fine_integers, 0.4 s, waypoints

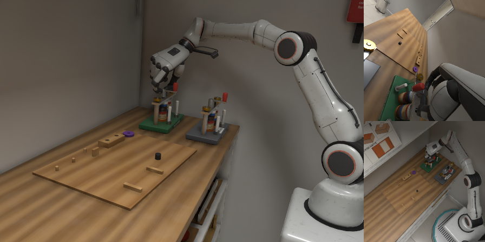R 735 -118 994, 28 -3 -96, 23 97 4, 4, tips 24 49 153, 27 84 156, 9 64 89, -14 60 80, -31 59 72. Base. Camera 168 930 1276, 39 -87 -31, -90 -43 9
73529,-11775,99373,3402,28356,82,425,2446,4868,15339,2661,8445,15585,915,6401,8858,-1409,6049,7968,-3137,5922,7233,0,0,0

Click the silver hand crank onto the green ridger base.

73522,-11772,98358,3392,28346,75,0,2943,7369,14039,3040,5940,14064,918,6404,8850,-1427,6083,7957,-3037,5925,7275,-1,-9,-1
